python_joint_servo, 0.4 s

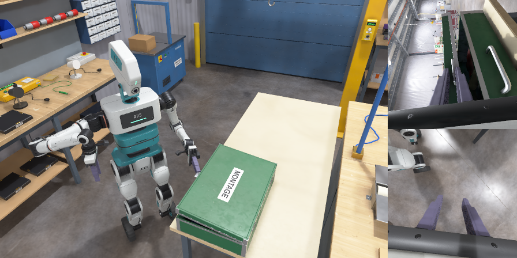R joints 91 76 -69 127 -76 107 -17, 331 -320 267, 0 0 -100, 94 -34 0, 45. L joints -23 17 -3 126 -148 15 -102, 492 201 158, 96 -28 -6, -8 -6 -99, 14. Torso joints 396. Base. Camera 1574 -398 1319, -72 39 -57, 50 86 -4
right.servo_j([1.593, 1.321, -1.200, 2.212, -1.325, 1.876, -0.293])
right.gripper.move(0.045)
left.servo_j([-0.402, 0.294, -0.046, 2.191, -2.587, 0.260, -1.787])
left.gripper.move(0.014)
torso.move(0.396)
base.move(0.000, 0.000, 0.000)

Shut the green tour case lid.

right.servo_j([1.593, 1.323, -1.200, 2.214, -1.325, 1.875, -0.292])
left.servo_j([-0.416, 0.293, -0.056, 2.159, -2.518, 0.203, -1.883])
left.gripper.move(0.013)
